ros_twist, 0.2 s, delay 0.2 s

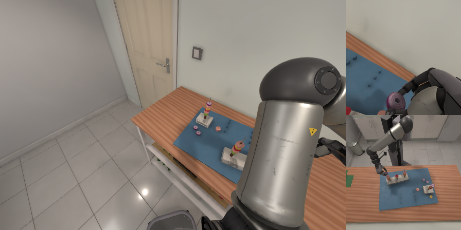R 217 -514 249, 31 21 -93, 56 -83 0, 16, tips 13 19 105, 13 57 105, 5 37 54, -8 36 48. Base. Camera 129 -21 636, 68 -16 -71, -23 -97 0

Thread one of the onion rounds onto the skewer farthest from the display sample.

twist: {linear: {x: -0.002, y: 0.003, z: -0.026}, angular: {x: 0.00, y: 0.00, z: 0.00}}
gripper: {position: 0.000}
thumb: {thumb_x: -0.004, thumb_y: 0.009, thumb_z: -0.001}
index: {index_x: -0.005, index_y: -0.006, index_z: 0.000}
middle: {middle_x: 0.000, middle_y: 0.000, middle_z: 0.000}
ring: {ring_x: 0.000, ring_y: 0.000, ring_z: 0.000}
cmd_vel: {linear: {x: 0.000, y: 0.000}, angular: {z: 0.00}}
